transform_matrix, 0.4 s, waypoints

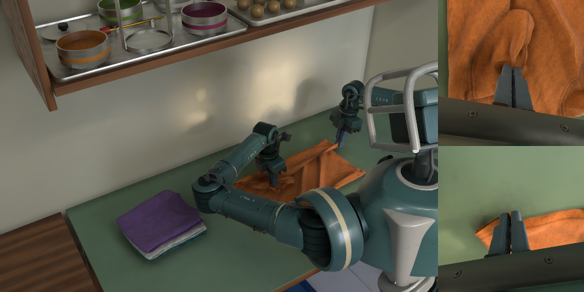R 593 -214 32, -1 14 -99, -99 -14 -1, 4. L 499 100 39, 3 -18 -98, -99 -13 -1, 2. Base. Camera -565 680 1075, 75 -28 -59, -38 -93 -4
right matrix: 0.144 -0.990 -0.014 0.593 -0.979 -0.144 0.143 -0.214 -0.144 -0.007 -0.990 0.032; gripper: 0.004
left matrix: 0.129 -0.991 0.031 0.499 -0.975 -0.132 -0.177 0.100 0.180 -0.007 -0.984 0.039; gripper: 0.002
base: 0.000 0.000 0.000

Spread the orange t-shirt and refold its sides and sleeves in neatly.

right matrix: 0.147 -0.989 0.008 0.599 -0.979 -0.145 0.141 -0.212 -0.138 -0.028 -0.990 0.041; gripper: 0.006
left matrix: 0.122 -0.990 0.063 0.520 -0.976 -0.132 -0.174 0.104 0.180 -0.040 -0.983 0.075; gripper: 0.000
